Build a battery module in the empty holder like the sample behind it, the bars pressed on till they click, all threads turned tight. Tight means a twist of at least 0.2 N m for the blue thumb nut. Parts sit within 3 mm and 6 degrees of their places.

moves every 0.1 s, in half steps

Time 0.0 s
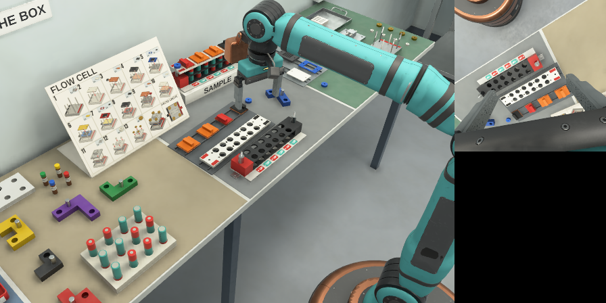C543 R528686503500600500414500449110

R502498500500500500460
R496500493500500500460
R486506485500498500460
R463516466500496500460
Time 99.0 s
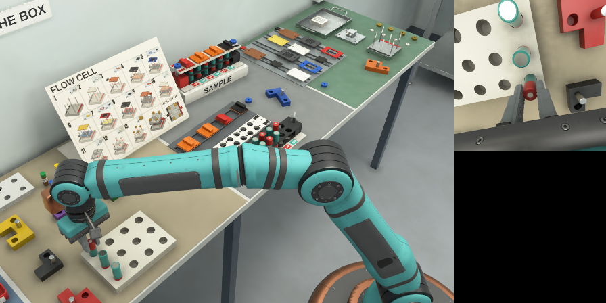C543 R423744423501600500433500425020

R502460500
R507424504
R517392512
R539382532
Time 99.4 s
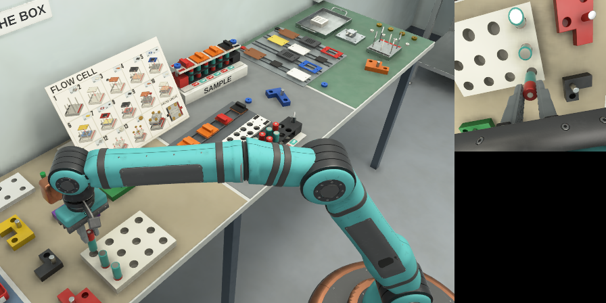C543 R424732424500600500433500425020

R565390554
R587418575
R602446588
R610470596
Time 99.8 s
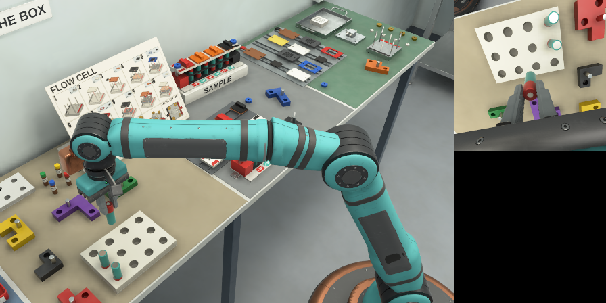C543 R438720436500600500433500425020

R615486597
R616492601
R618496601
R616496601
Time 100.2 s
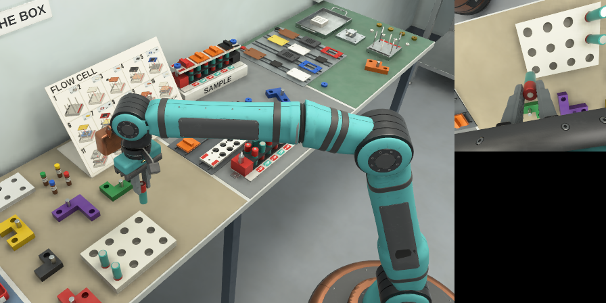C543 R456719453499600500433499426020

R618496601
R616496601
R616496601
R616496601
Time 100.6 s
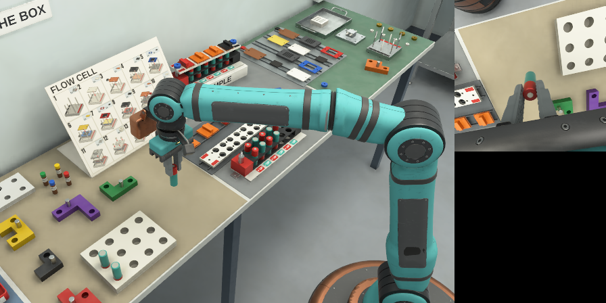C543 R473719467499600500433499426020

R618496601
R618496601
R616496601
R616498601
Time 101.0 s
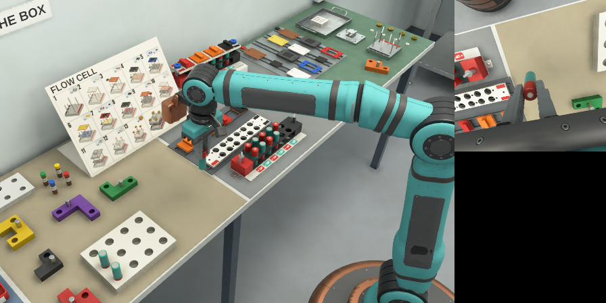C543 R494719485499600500433499425020

R616498601
R616496601
R616496601
R616496601
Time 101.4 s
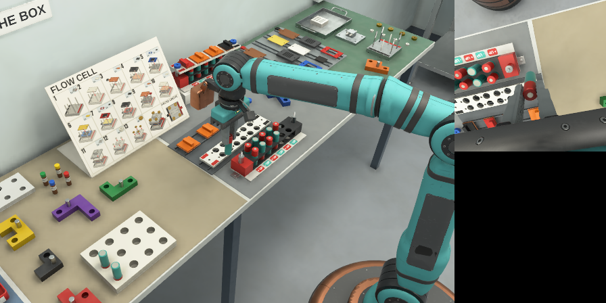C543 R512719502499600500433499426020

R616496601
R616496601
R616496601
R618498601
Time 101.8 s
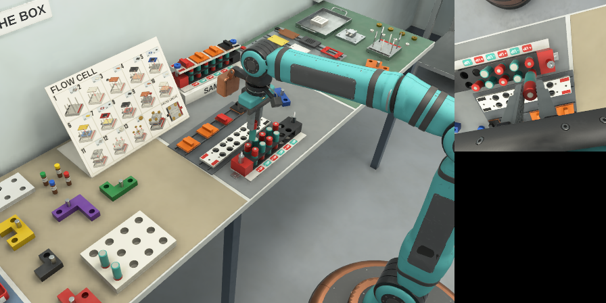C543 R531719518499600500433499425020

R616500601
R615510599
R611524598
R595544584
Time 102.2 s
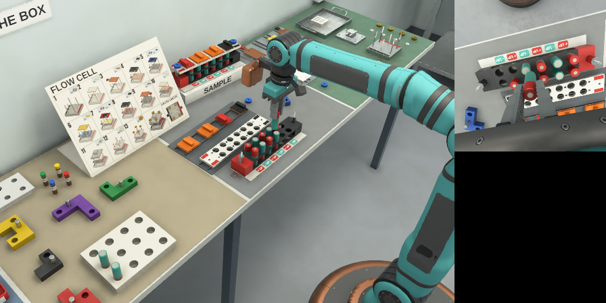C543 R549721534499600500433499426020

R564564558
R536568530
R514552513
R505530503
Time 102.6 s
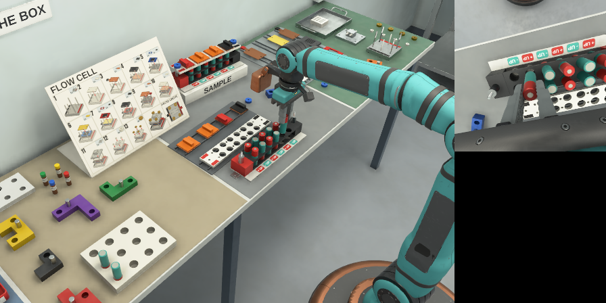C543 R555731540500600500433500425020

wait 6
R500498498
hold
hold
R501502498
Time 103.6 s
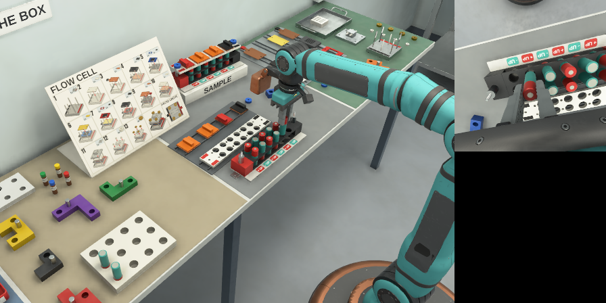C543 R555733540500600500433500425020

R503508497
R503512497
R502514500
R502528500
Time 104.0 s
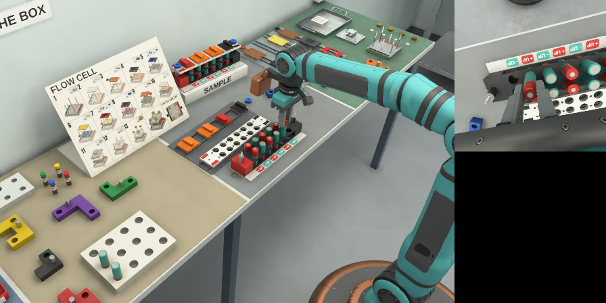C543 R555735540500600500433500425020

R500544500
R501550498
R501544498
R501526498
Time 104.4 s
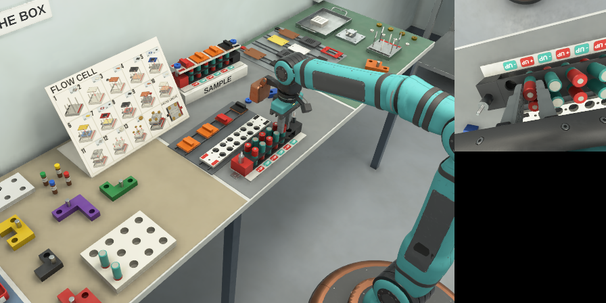C543 R555742540500600500433500425020

hold
hold
hold
R502500500500500500510
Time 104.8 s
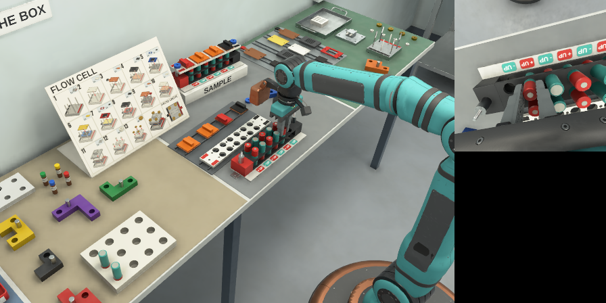C543 R555744540500600500433500425020

R502500500500500500507
hold
hold
R501492498
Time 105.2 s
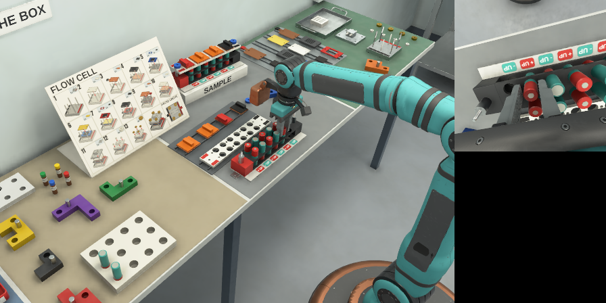C543 R555744540500600500433500425027

R500472498
R497446495
R480420478
R460410456
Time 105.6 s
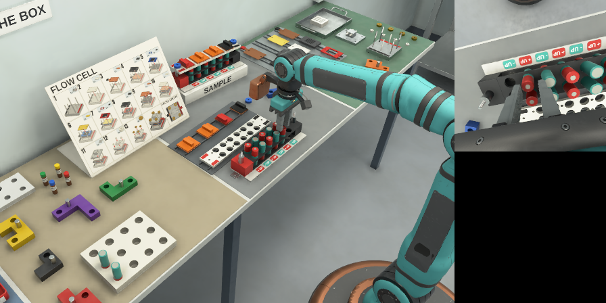C543 R554735538500600500433500425027

R435422429
R416446409
R402472396
R397488391
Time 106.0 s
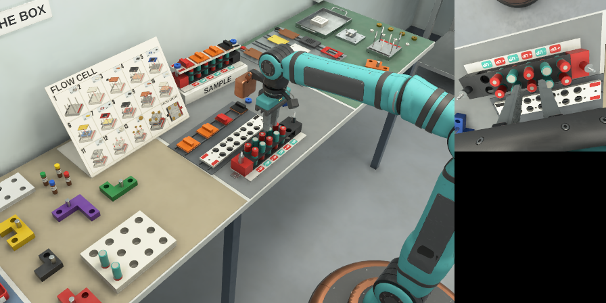C543 R540727524500600501433501425027

R396496388
R396498388
R396498388
R394498388
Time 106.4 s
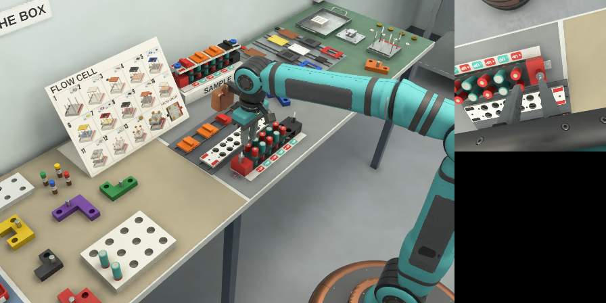C543 R523727506500600501433501425027

R394498388
R394500388
R397500390
R397500390
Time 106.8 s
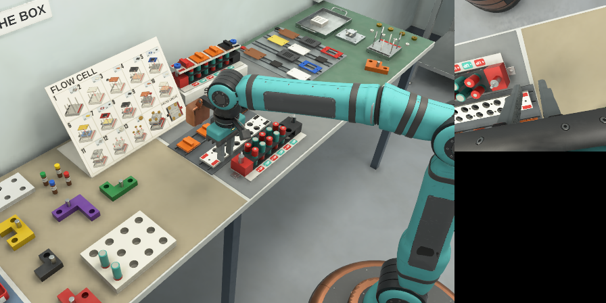C543 R507727491500600501433501425027

R397500390
R394498388
R394498388
R394498388
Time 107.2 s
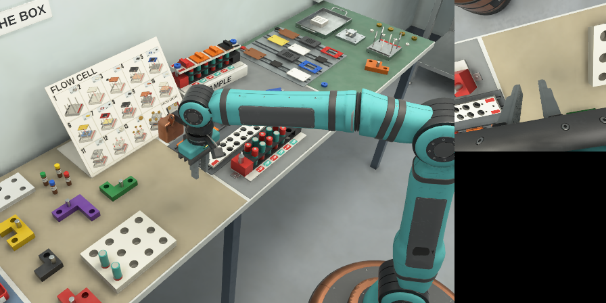C543 R488727471500600501433501425027

R397498390
R397500390
R397500390
R397500390
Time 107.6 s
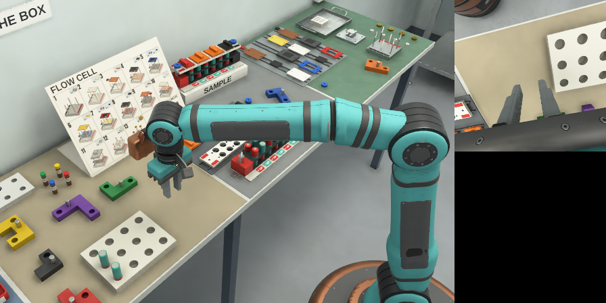C543 R470727453500600501433501425027

R397498390
R397498390
R397498390
R397500390
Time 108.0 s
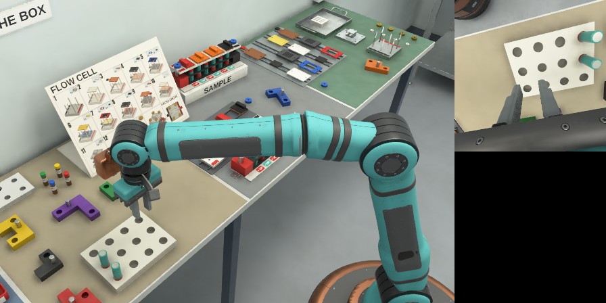C543 R453727436500600501433501425027

R397502390
R401510392
R415522406
R432532424
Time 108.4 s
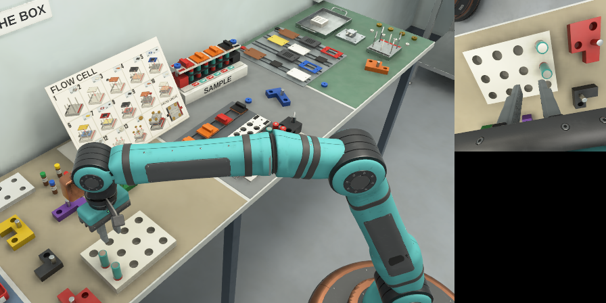C543 R437729419500600501433501425027

R457530453
R479524474
R494512491
hold
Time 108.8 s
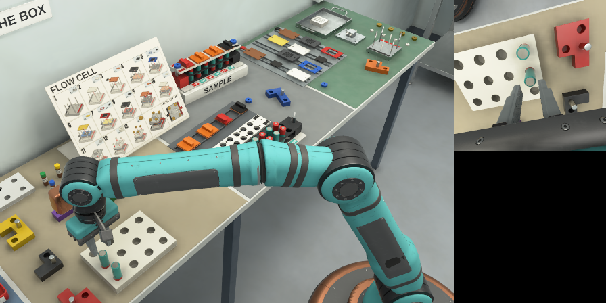C543 R432734415500600500433500425027

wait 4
R504496501
hold
hold
hold
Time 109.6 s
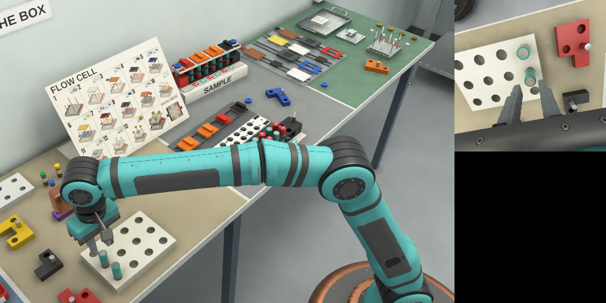C543 R433734415500600500433500425027

hold
R504520499
R504542499
R502556500
R502554500
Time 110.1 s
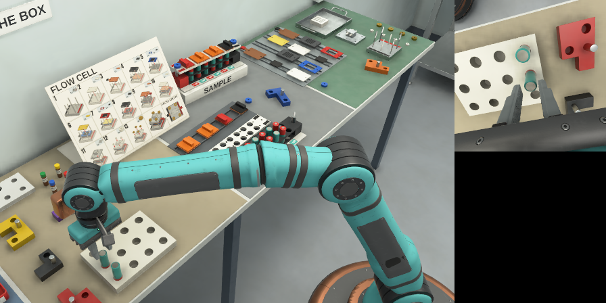C543 R433739415500600500433500425027

R502536500
hold
hold
hold
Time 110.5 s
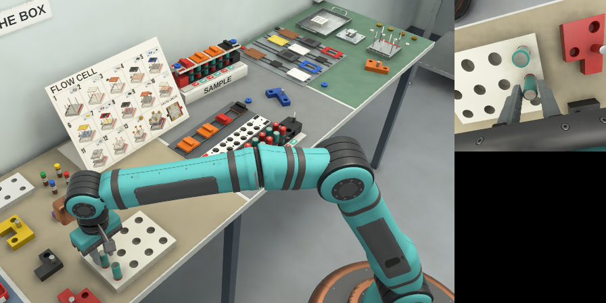C543 R433744415500600500433500425027

hold
R504496499500500500486
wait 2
R502496500
R502482500500500500492
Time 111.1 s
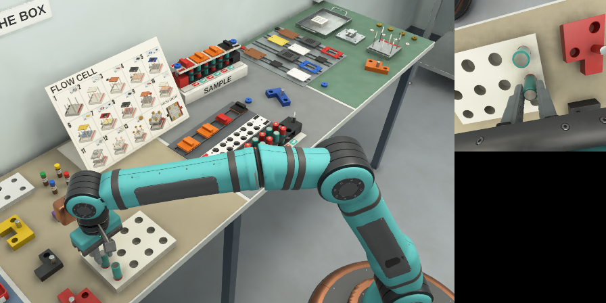C543 R433744415500600500433500425020

R502458500
R507426504
R516394515
R533384535
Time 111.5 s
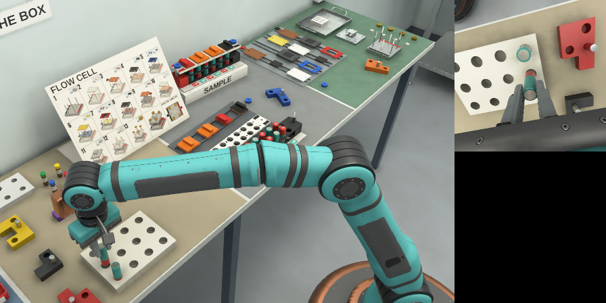C543 R433735415500600500433500425020

R554392559
R573418581
R590444597
R598468606
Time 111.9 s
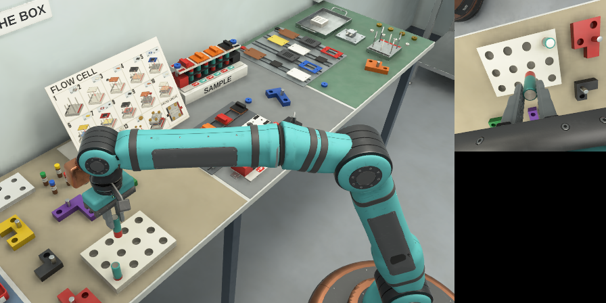C543 R443720427500600500433500425020

R601484609
R601492611
R601496611
R601496611
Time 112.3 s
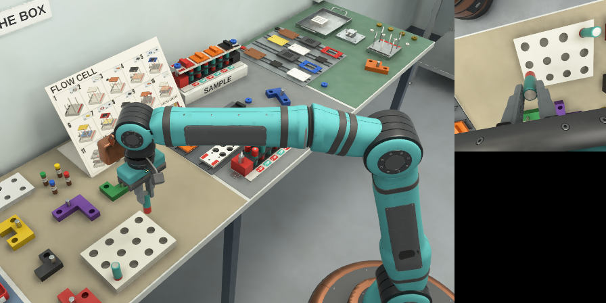C543 R459719445500600500433500425020

R601496611
R601496611
R601496611
R601496611
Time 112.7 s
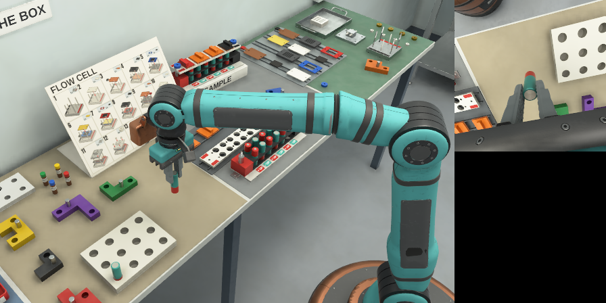C543 R476719463500600500433500425020

R601496611
R601498611
R601498611
R601496611
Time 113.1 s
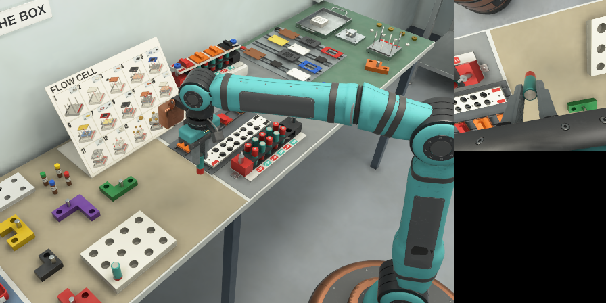C543 R490719479500600500433500426020

R601496611
R601496611
R601496611
R601496611
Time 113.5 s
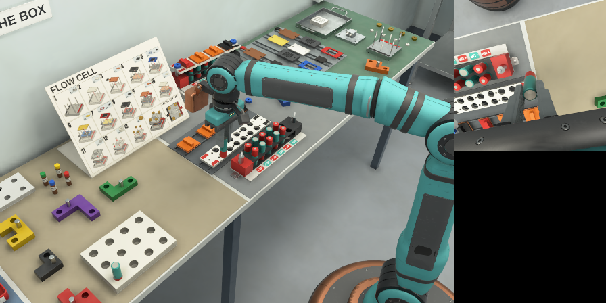C543 R508719499500600500433499426020

R601496611
R602496613
R602498613
R602498613
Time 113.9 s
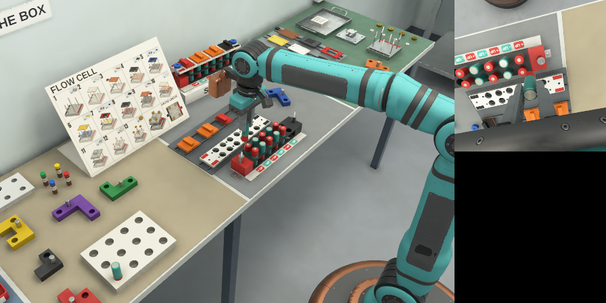C543 R524719517500600500433499425020

R601496611
R601498611
R601500611
R599512609
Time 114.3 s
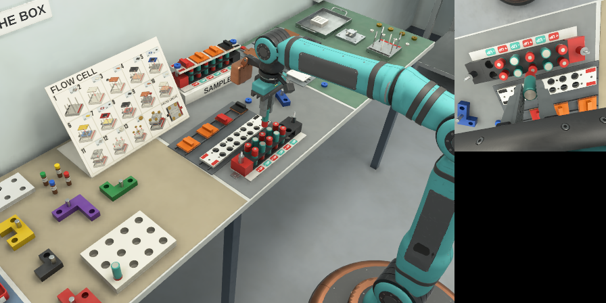C543 R541719535500600500433499425020

R597526608
R582546589
R556564560
R528566530
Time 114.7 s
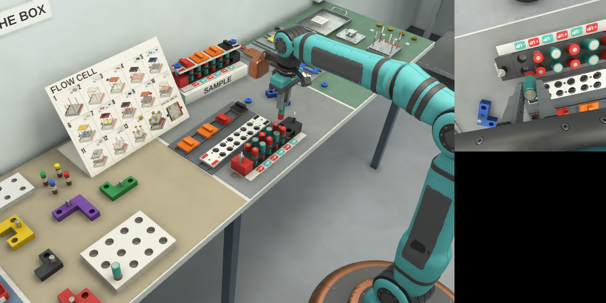C543 R553724549500600500433499426020

R511550512
R503530503
hold
hold
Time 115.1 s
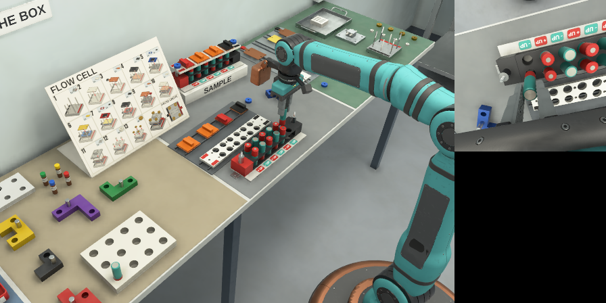C543 R556732552500600500433500425020

hold
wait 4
R499498496
hold
hold
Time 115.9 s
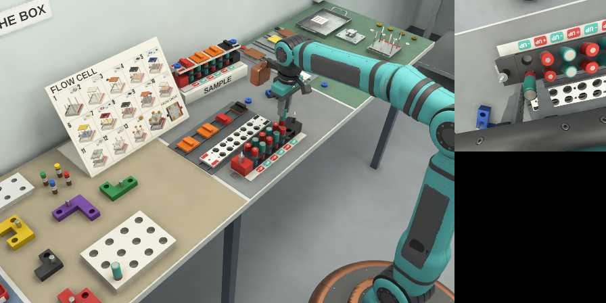C543 R555733551500600500433500425020

hold
hold
R502502500
R502506500
R502510500
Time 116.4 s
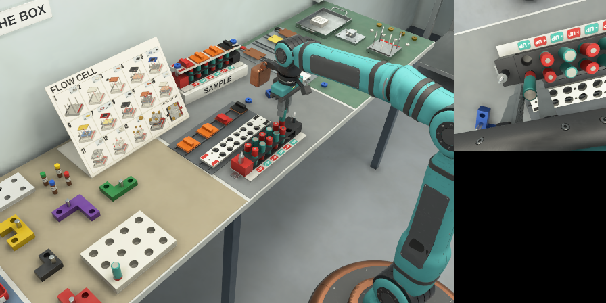C543 R555734551500600500433500425020

R502514500
R502528500
R501544498
R501550498
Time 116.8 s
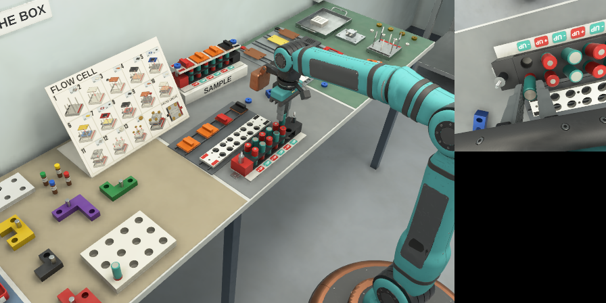C543 R555739551500600500433500425020

R501544498
R500526500
hold
hold
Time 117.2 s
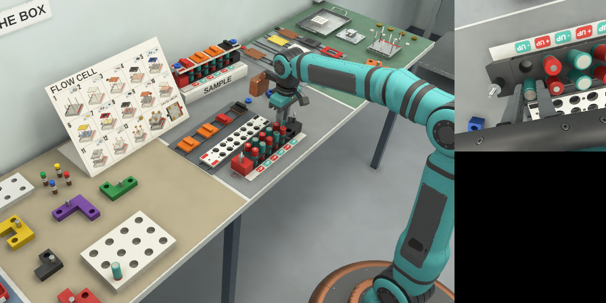C543 R555744551500600500433500425020

R501498498
R501498498
hold
R502498500500500500510
R502498500500500500507
hold
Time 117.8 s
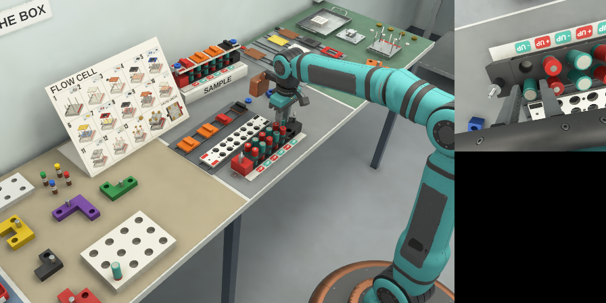C543 R555744551500600500433500425028

hold
R501484498
R501460498
R490432486
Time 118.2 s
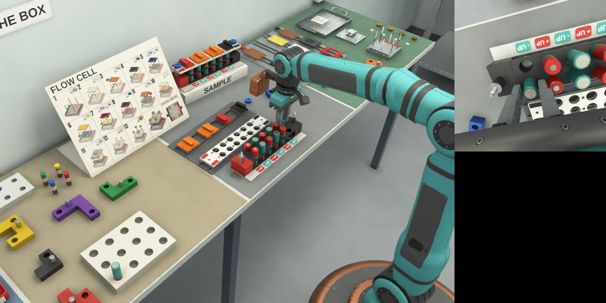C543 R555742551500600500433500425027

R475412465
R454414437
R435434411
R420460394
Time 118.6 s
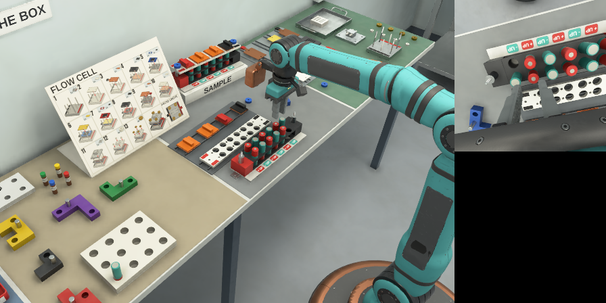C543 R549729544500600500433500425027

R414482383
R411492380
R410496378
R410498378
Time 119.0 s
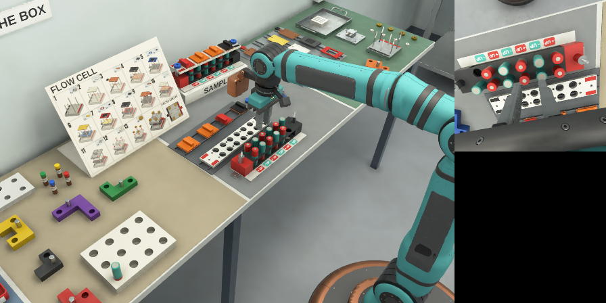C543 R535727525501600501433501425027

R411500380
R411500380
R411500380
R410498378
